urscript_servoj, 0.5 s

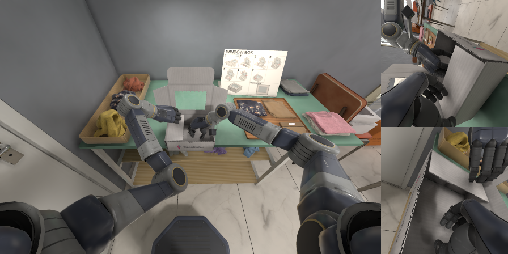R joints 30 69 -88 73 89 -53 -34, 544 -36 16, 0 0 -100, 34 94 0, 29, tips 15 25 124, 21 69 125, 4 70 125, -13 72 121, -27 73 110. L joints -35 51 57 88 5 -104 -123, 578 103 103, 59 -3 -81, 9 100 3, 42, tips 15 -18 124, 21 -75 125, 4 -75 125, -12 -76 122, -28 -78 109. Torso joints 507. Base. Head 0 49. Camera 110 -1 586, 66 0 -75, 0 -100 0
servoj([0.5190, 1.2082, -1.5396, 1.2662, 1.5611, -0.9307, -0.5974]) # right
rq_move(177) # right
set_thumb([0.015, 0.025, 0.124]) # right
set_index([0.021, 0.069, 0.125]) # right
set_middle([0.004, 0.070, 0.125]) # right
set_ring([-0.013, 0.072, 0.121]) # right
set_little([-0.027, 0.073, 0.110]) # right
servoj([-0.6053, 0.8893, 1.0032, 1.5385, 0.0915, -1.8166, -2.1418]) # left
rq_move(143) # left
set_thumb([0.015, -0.018, 0.124]) # left
set_index([0.021, -0.075, 0.125]) # left
set_middle([0.004, -0.075, 0.125]) # left
set_ring([-0.012, -0.076, 0.122]) # left
set_little([-0.028, -0.078, 0.109]) # left
set_torso([0.507])
set_base([0.000, 0.000, 0.0000])
set_head([0.0008, 0.8489])

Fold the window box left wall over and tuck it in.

servoj([0.5201, 1.1974, -1.5449, 1.2593, 1.5588, -0.9244, -0.6095]) # right
rq_move(173) # right
set_index([0.021, 0.069, 0.126]) # right
set_ring([-0.013, 0.072, 0.122]) # right
servoj([-0.6388, 0.8090, 1.0918, 1.5443, 0.1965, -1.7498, -2.2488]) # left
rq_move(172) # left
set_thumb([0.015, -0.024, 0.124]) # left
set_index([0.021, -0.070, 0.125]) # left
set_middle([0.004, -0.068, 0.125]) # left
set_ring([-0.012, -0.069, 0.122]) # left
set_little([-0.028, -0.071, 0.109]) # left
set_torso([0.506])
set_base([0.000, 0.000, 0.0001])
